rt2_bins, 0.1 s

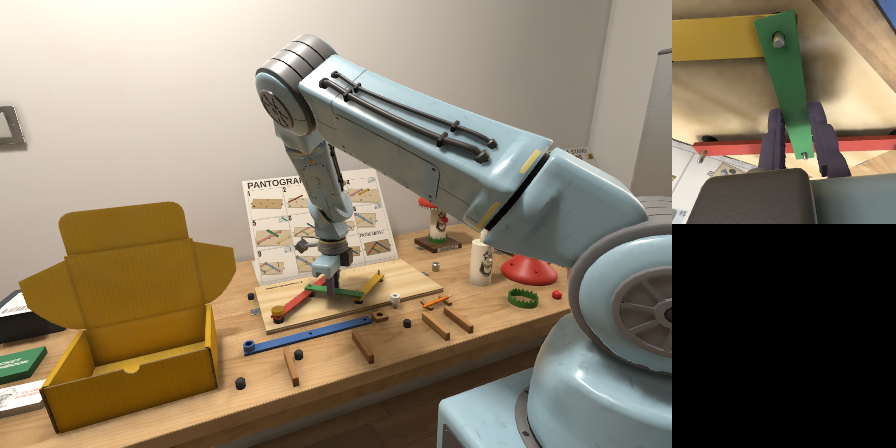R 164 -526 41, 1 0 -100, 64 77 0, 21. Base. Camera 377 143 403, -30 -91 -29, -94 33 -5

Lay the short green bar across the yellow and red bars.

0 128 128 128 128 128 128 145 128 128 128
